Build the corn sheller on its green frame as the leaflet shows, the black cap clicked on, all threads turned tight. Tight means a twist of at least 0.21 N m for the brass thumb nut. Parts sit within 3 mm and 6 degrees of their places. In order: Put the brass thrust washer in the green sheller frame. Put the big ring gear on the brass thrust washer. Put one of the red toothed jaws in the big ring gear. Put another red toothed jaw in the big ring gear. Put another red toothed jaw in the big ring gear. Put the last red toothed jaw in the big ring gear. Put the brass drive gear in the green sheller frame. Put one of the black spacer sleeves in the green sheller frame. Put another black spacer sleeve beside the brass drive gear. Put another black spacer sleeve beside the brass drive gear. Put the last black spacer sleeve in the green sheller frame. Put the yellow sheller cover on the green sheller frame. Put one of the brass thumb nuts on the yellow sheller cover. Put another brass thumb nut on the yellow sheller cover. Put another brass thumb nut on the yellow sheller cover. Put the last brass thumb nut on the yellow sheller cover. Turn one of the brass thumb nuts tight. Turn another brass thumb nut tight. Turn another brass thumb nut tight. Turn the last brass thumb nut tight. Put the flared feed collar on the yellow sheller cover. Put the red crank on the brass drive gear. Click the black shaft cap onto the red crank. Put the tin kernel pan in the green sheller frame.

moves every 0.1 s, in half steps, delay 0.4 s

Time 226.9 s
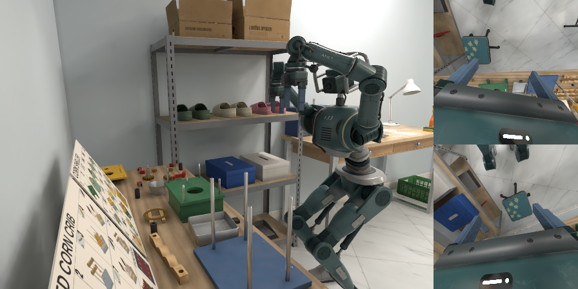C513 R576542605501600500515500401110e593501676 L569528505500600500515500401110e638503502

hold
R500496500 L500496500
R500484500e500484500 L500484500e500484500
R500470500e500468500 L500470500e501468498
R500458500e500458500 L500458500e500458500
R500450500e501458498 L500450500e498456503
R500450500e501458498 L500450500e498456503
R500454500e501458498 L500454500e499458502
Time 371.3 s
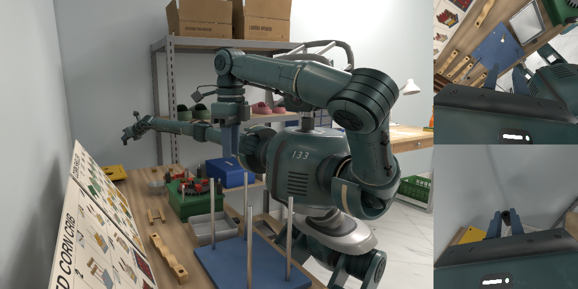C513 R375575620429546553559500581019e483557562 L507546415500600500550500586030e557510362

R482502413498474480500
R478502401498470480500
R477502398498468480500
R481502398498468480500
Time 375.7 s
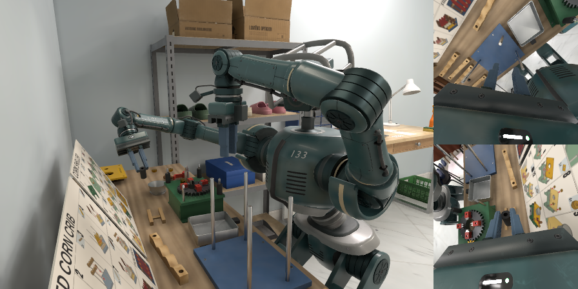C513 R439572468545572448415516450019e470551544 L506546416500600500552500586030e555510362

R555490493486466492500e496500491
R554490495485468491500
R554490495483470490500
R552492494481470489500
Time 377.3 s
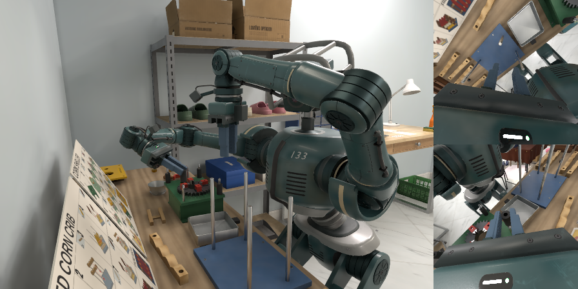C513 R472572462584546471467500406019e467558540 L506546416500600500552500586030e555511363

R499500502500498500500
hold
R500500500
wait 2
R499504502
R497508505
R497512505
R499514502
R500518500
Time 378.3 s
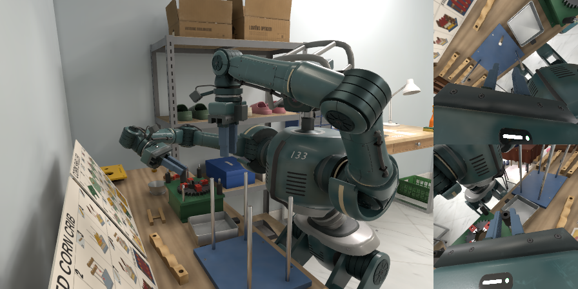C513 R472572462584546472468500405019e467558540 L506546416500600500552500586030e555511363

R500520500
R500522500
R500520500
R500512500e502496504
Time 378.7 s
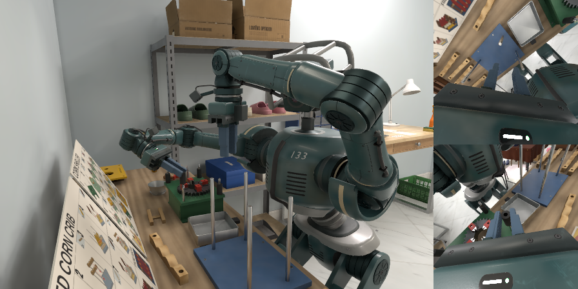C513 R471575463584546472468500405019e467559540 L506546416500600500552500586030e555511363

hold
hold
hold
R500520500
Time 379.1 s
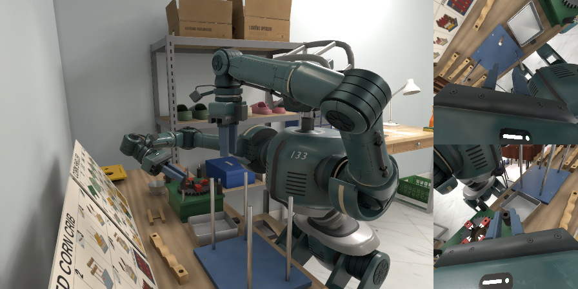C513 R471579463584546472468500405019e467560541 L506546416500600500552500586030e555511363

R500540500
R500544500
R500534500
R500524500
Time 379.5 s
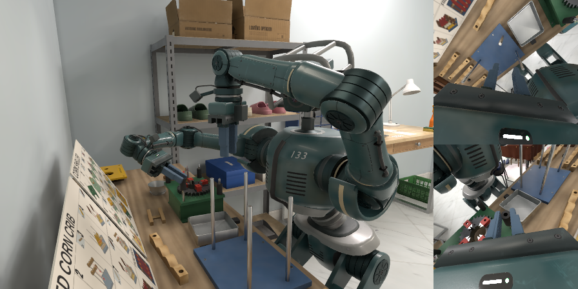C513 R471580463584546472468500405019e467559541 L506546416500600500552500586030e555511363

R500516500498500499511
hold
hold
hold
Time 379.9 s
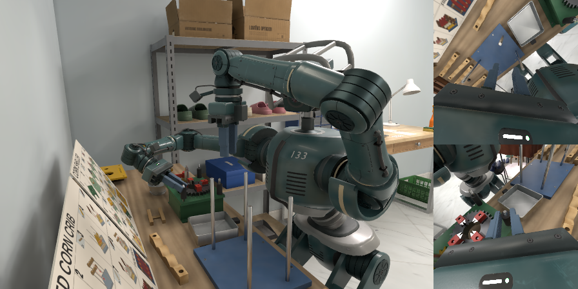C513 R472588463584546472468501405019e467563541 L506546416500600500552500586030e555511363

R500494500
R500470500
R497442501502502501500
R487436511510506503500
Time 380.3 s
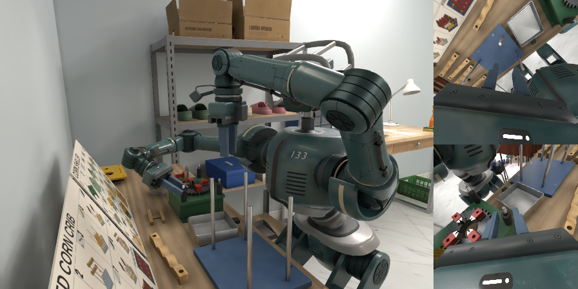C513 R472590463584545472468500405030e467564541 L506546416500600500552500586030e555511363

R474446524516510507500
R462476536522516511500e510474515
R457502542526520511540e512480519
R454512542526522511540e512488519
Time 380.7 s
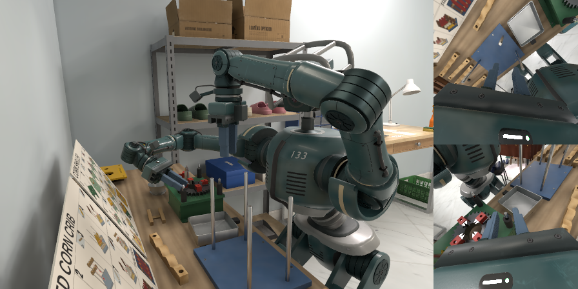C513 R471583463584546471467500405030e467562541 L506546415500600500552500586030e555511363

R454514542526522511540e510492515
R454512542525524513535
R453512544525526513500
R454514542523526512500
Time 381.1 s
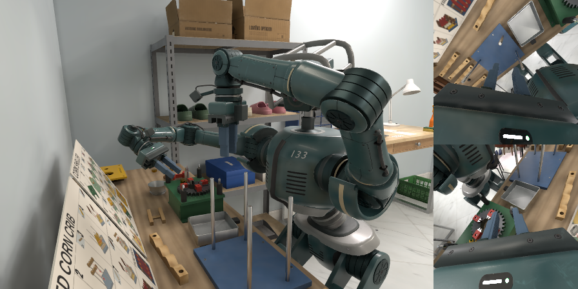C513 R464577470577556470456512411032e469556544 L506546416500600500552500586030e555510363

R452514541521526512500
R454512542521528512500
R454512542521528512500
R451512543519528511500
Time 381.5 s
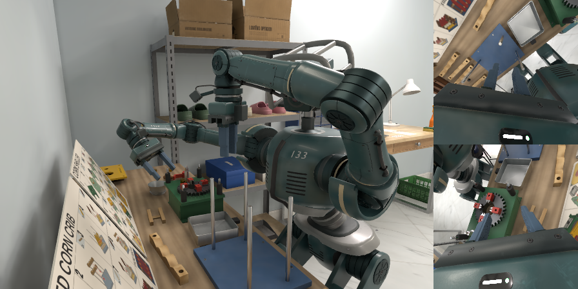C513 R453580480566569469439524424068e471555547 L506546416500600500552500586030e555510363

R451512543516530512500
R454512542516530512500
R453512544516532512500
R451510543513532513500e510490511
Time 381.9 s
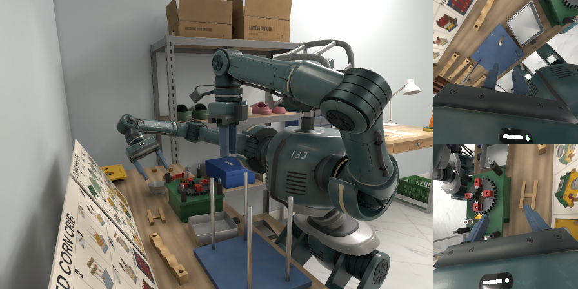C513 R443583489553579468423529443076e473554550 L506546416500600500552500586030e555510363

R452510541511532513500
R451510543511532513500
R451512543509532512500
R451510543507534511500
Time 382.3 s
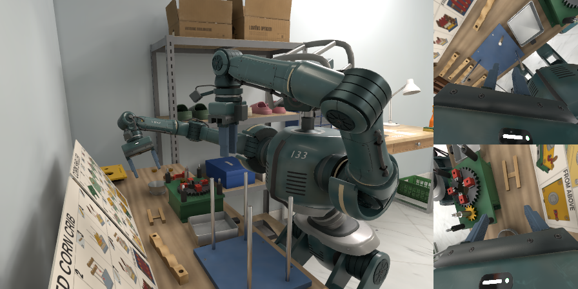C513 R433585499538587468410527466076e475554553 L506546415500600500552500586030e555510363

R451508543507534511500
R451510543506534513500
R451510543505534512500
R451510543502536513500
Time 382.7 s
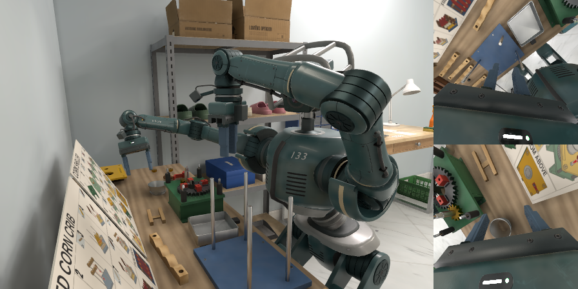C513 R422588508522592468402520492076e477554555 L506546416500600500552500586030e555511363

R452508541500534512500
R453508544500534512500
R451510543499534513500
R451510543496534514500
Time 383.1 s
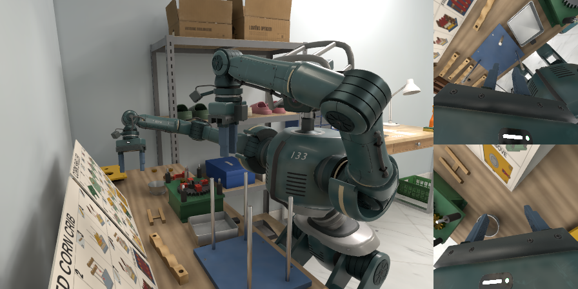C513 R411590518505595469402511518076e478554557 L506546416500600500552500586030e555511363

R450508545495534513500
R450506545493534512500
R452506541493534512500
R452506541492534514500
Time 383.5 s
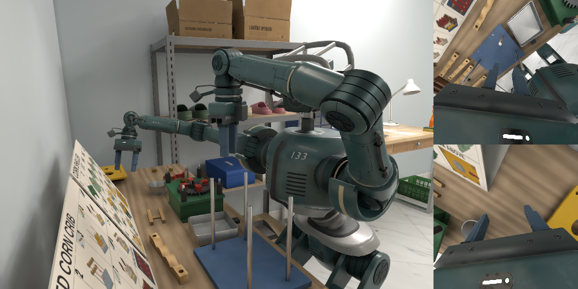C513 R400592528488594469410503543076e479555558 L506546415500600500552500586030e555511363

R453508544490534513500
R452508546488532512500e497498493
R451506543487530513500
R451504543486530515500
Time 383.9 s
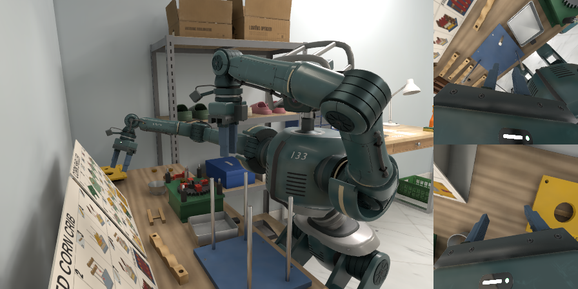C513 R390594537472591470424498565076e479557558 L506546416500600500552500586030e555511363

R455506541486530512500
R464504532489522510500
R476504521493514508500
R489502510495508504500
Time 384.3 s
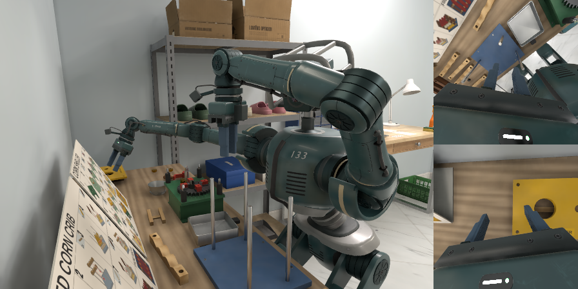C513 R379595547456585472443498582076e478557557 L506546416500600500552500586030e555510363

hold
hold
hold
hold
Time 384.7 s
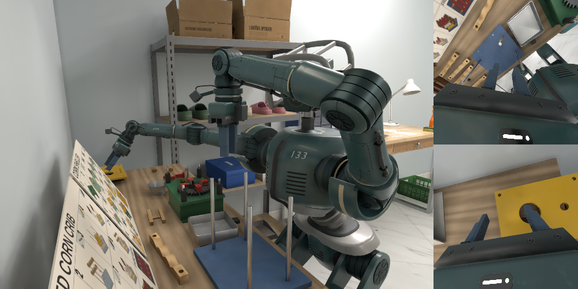C513 R371596554445579473457501590076e475558553 L506546415500600500552500586030e555510363

R499520497503500499500
R498540496504500498500
R498548499
R499544497
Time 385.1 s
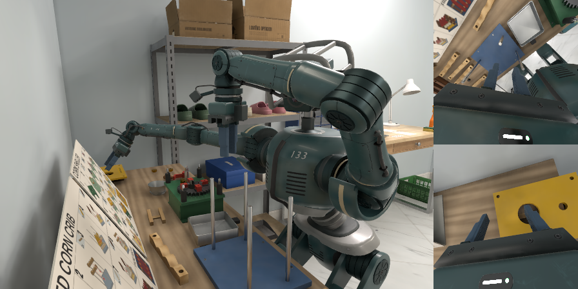C513 R371596554444578473459502591076e475559554 L506546415500600500552500586030e555510363

R500534500502500501500
R500524500
R500512500
hold
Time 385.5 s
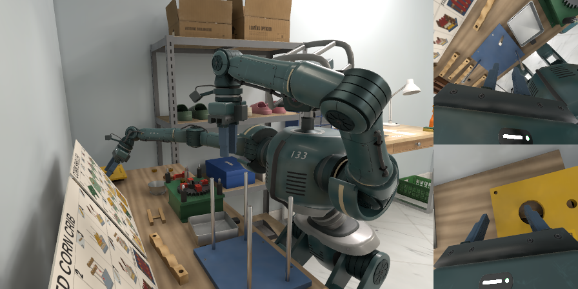C513 R371604554445579475459501591076e475561553 L506546415500600500552500586030e555510363

R500500500
R500500500500500500460
R500500500500500500460
R500500500500500500460
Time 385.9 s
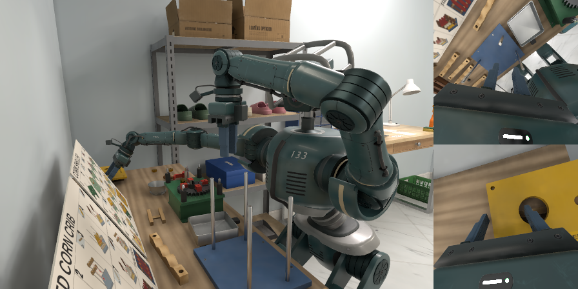C513 R371609554444579475459500591076e475563554 L506546416500600500552500586030e555510363

R500500500500500500460
R499500502500500500490
R499500502500500500490
R500500500500500500490
hold
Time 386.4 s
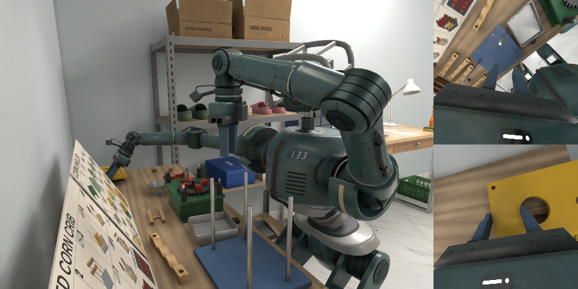C513 R371609554445579475459500591058e475563554 L506546415500600500552500586030e555510363

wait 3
R502470497
R506440490
R517420468
R529416447
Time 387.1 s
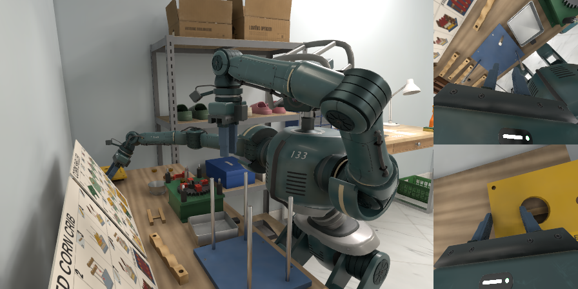C513 R371609554445579475459500591058e475563554 L506546416500600500552500586030e555510363

R537420438
R538422432
R539422430
R539422430
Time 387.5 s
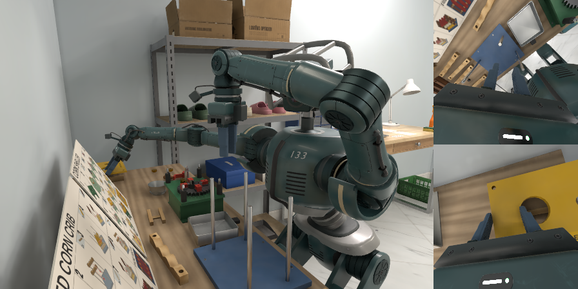C513 R373599551445580474459501591058e478560557 L506546416500600500552500586030e555510363

R539424430
R537424429
R537422429e496474491
R539422430
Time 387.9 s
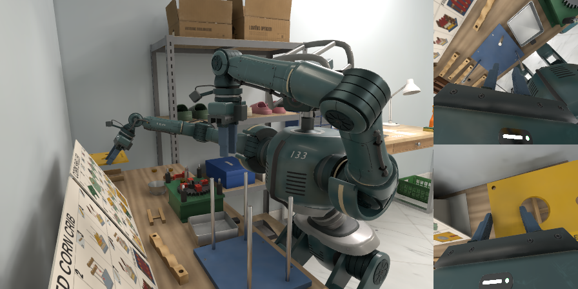C513 R381583537445580475460501591058e483557562 L506546416500600500552500586030e555510363

R541424431
R538426432
R538424432
R537426434
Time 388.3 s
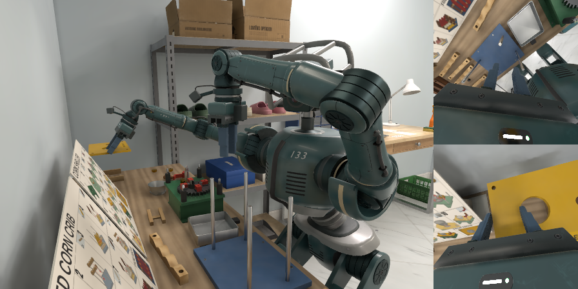C513 R389568522445580475460501591058e483553562 L506547416500600500552500586030e555511363

R534436443
R527450455
R514472476
R505488491
